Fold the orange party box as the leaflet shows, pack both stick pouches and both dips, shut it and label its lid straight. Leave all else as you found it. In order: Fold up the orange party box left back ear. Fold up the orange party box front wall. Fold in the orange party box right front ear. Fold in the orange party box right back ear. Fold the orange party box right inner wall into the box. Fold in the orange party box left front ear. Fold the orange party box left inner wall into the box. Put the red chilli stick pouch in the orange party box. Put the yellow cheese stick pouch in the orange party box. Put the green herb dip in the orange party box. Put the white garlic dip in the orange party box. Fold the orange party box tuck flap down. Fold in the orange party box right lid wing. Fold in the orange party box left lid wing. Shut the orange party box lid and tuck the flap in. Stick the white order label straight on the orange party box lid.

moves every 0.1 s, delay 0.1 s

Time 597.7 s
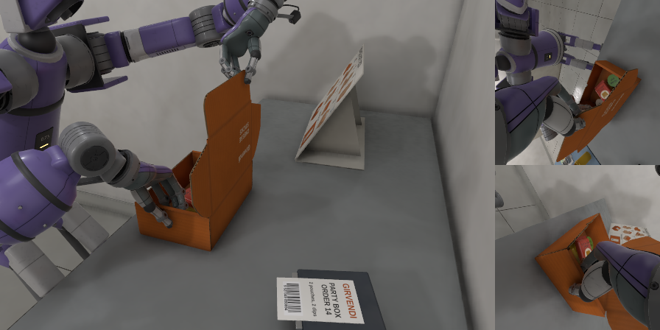C529 R463610394545588485522506597003t516537624i521555625m505554625r488551622e382594342 L498553436505568427587461470000t516461623i521448626m506450623r487453622e474538511

Li497529484
hold
L496501502499500496500
L488502505497500491500
L485504506495500486500
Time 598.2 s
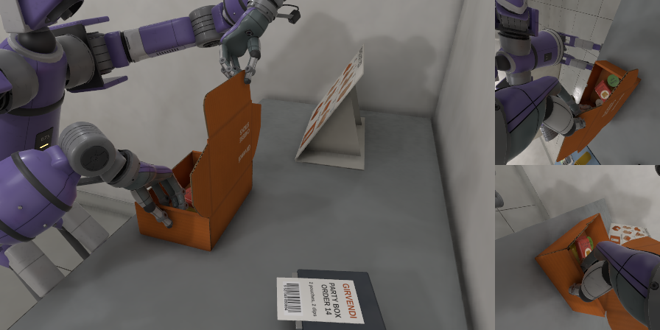C529 R463610394545588485522506597003t516537624i521555625m505554625r488551622e382594342 L497553436507568427586458470000t516461624i521448626m505450623r487453622e473538515

Rt505541476m499489495r501491495 L487506505494500483500
L495508502494500483500
L504512499494500482500e493505522
L507515498494500482500
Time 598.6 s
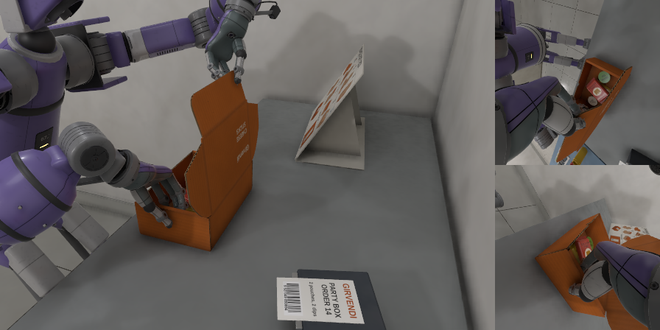C529 R463610394545588485522506597003t516536624i521555625m503554625r487551622e382594342 L493554437521559422575439474000t516462624i521448626m505451623r487453622e471540524

L506517499494500482500
L503519499494500482500i497527485m500507497r502506496
L502520500494500482500
L501521500494500482500
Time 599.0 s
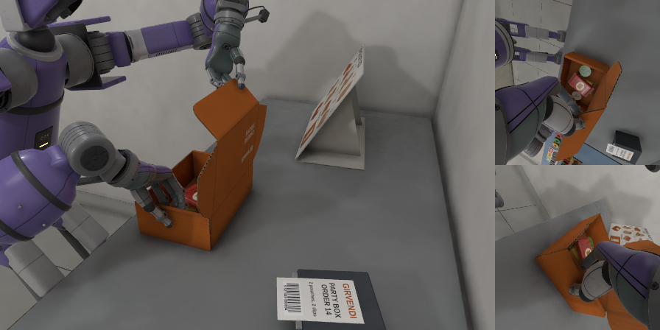C529 R463610394544588485522506597003t516536624i521555625m502553625r487551622e382594342 L495559437536542417553417482000t515462624i521451625m505451623r487452622e467545534

L501522500494500482500i497524486r502508496
L500523500494500482500
L499523500494500483500
L498519500496500487500i497521488m500508495r502511494
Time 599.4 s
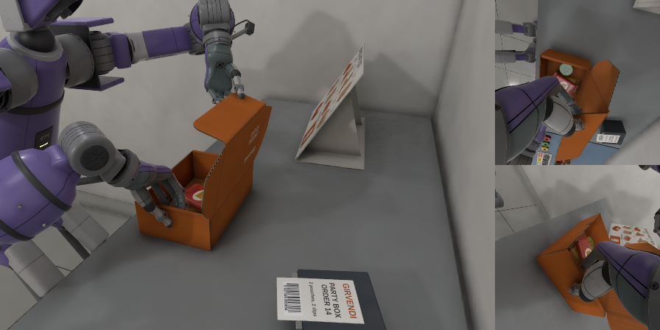C529 R463610394544588485522506597003t516536624i521555625m502553625r487551622e382593342 L496566437545522413528405490000t514463624i521453624m505450624r487449623e462551543

L499512500498500494500
R501500499500500500500
L500505499
Rt504541477i498474487m502490495 Lt509459477i497519489r504514493
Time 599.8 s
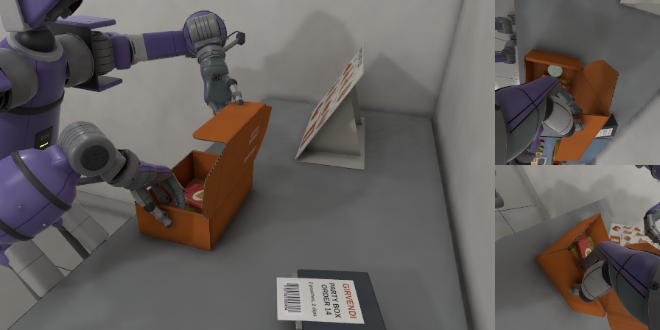C529 R463610394544588485521506598003t516536624i521555625m502553625r487551622e382593342 L496568437547514413518402494000t513464624i521453624m504450624r486448623e461553545

hold
Rt501523491i499486494m501495497r501496498 L499501499502499506500t504477491i498510495m500504497r502507497
Rt501500500i501500500m499500500r500499500 L498494500505499513500t499500500i500501500m500501500r499500500e506490493
Rt500499500i501501500m500501500r500501500 L496488501506500518500t500501500i501499500m500499500r499499500e508485488
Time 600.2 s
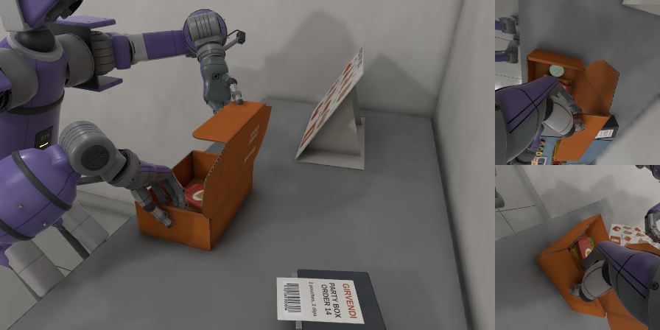C529 R463610394544588485521506598004t516536624i521555626m503554625r487551622e382593342 L495568437547518413522403492000t513464624i519453624m504450624r487448623e461552544

Rt500499500i500502500m500502500r500502500 L495485501506500519500t500501500i502499500m500498500r499498500
R500494501501502500500t500499499i500502499m500502499r500502499 L495485502507500519500t501501500i501498500m500497500r499497500
R500483503502505499500t500498500i500503500m500503500r500503500 L494485503507500519500t501501499i501493501m500497500r499497500
R500475504503507498500t500493499i500508499m500509500r501508499 L494485506506500518500t502505499i501485501m500491501r501492499
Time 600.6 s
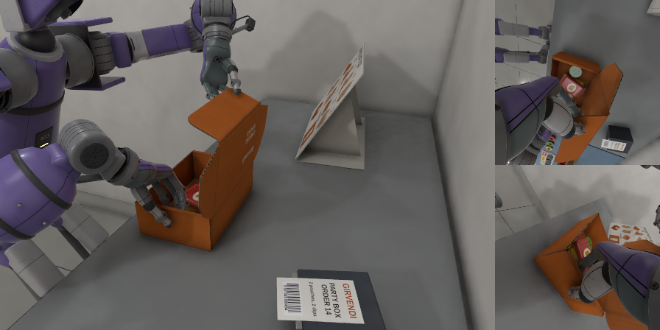C529 R463607394544588484525505597010t516532624i522558625m502556625r487554622e383593341 L492561438538540416550415483004t512469625i521453624m504447624r486445623e465546537

R500472504504508498500t499487499i500513500m501514500r501514500 L493483511505500516500t503510499i501476500m500485501r501488499
R498470500504505498500t499482499i500516500m501516500r501517500 L493481516505500514500t502515500i500476499m500481501r501485499
R495469493503498497500t499486500i500515500m501516500r500519500 L493480521504500511500t501515500i500478499m500481500r501484499
R493469485501492496500r500512500 L495482523503499511500t500509500i499488500m500487500e495491506
